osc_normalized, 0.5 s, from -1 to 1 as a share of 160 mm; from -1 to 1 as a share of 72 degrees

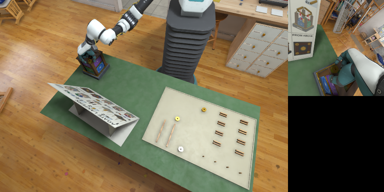R 478 -584 168, -1 -1 -100, 37 -93 1, 25, tips 15 19 124, 15 75 126, 7 43 74, -10 40 66, -22 39 59. Base. Camera 996 -111 823, -45 -13 -88, -20 98 -4

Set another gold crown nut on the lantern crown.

[-0.002, 0.001, 0.003, -0.002, 0.001, 0.059, 0.48, 0.000, 0.000, 0.000, 0.000, 0.000, 0.000, 0.000, 0.000, 0.000, 0.000, 0.000, 0.000, 0.000, 0.000, 0.000, 0.000, 0.000, 0.000]
